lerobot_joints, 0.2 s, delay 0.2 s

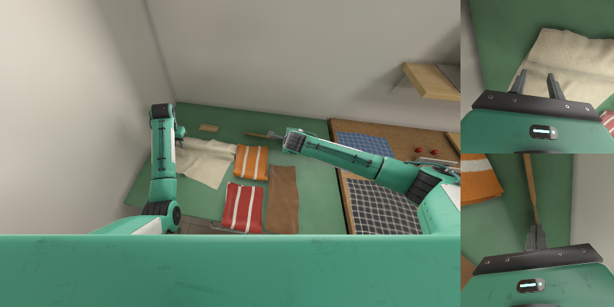R joints 49 44 -78 95 17 -61 -11, 673 -270 833, 66 -12 -74, 73 -14 67, 1. L joints 28 -6 7 82 -8 -107 -17, 639 252 836, 4 -1 -100, -18 -98 0, 44. Torso joints 725. Base. Head 0 55. Camera 128 -1 1504, 57 0 -82, 0 -100 0
{"right_j1.pos": 49.1, "right_j2.pos": 44.3, "right_j3.pos": -78.1, "right_j4.pos": 95.4, "right_j5.pos": 16.5, "right_j6.pos": -60.8, "right_j7.pos": -10.7, "right_grip.pos": 1, "left_j1.pos": 27.9, "left_j2.pos": -5.5, "left_j3.pos": 7.3, "left_j4.pos": 82.4, "left_j5.pos": -8.1, "left_j6.pos": -107.1, "left_j7.pos": -17.2, "left_grip.pos": 40, "t1.pos": 724.7, "forward.pos": 0.0, "left.pos": 0.0, "turn_left.pos": 0.0, "pan.pos": 0.0, "tilt.pos": 55.1}

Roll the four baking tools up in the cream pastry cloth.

{"right_j1.pos": 48.7, "right_j2.pos": 43.7, "right_j3.pos": -78.4, "right_j4.pos": 94.5, "right_j5.pos": 16.0, "right_j6.pos": -60.7, "right_j7.pos": -10.7, "right_grip.pos": 0, "left_j1.pos": 27.9, "left_j2.pos": -5.5, "left_j3.pos": 7.3, "left_j4.pos": 82.4, "left_j5.pos": -8.1, "left_j6.pos": -107.0, "left_j7.pos": -17.2, "left_grip.pos": 40, "t1.pos": 724.6, "forward.pos": 0.1, "left.pos": 0.1, "turn_left.pos": 0.0, "pan.pos": 0.0, "tilt.pos": 55.1}
